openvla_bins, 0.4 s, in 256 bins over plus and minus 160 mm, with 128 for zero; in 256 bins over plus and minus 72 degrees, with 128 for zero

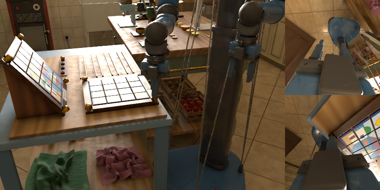R 46 -9 1014, 1 89 45, -96 -12 25, 0. L 358 -69 1000, 2 89 46, -70 -32 64, 56. Base. Camera 1399, -1 -89 -46

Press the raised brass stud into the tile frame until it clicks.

128 124 127 128 128 128 1 128 128 128 128 128 128 153 128 128 128
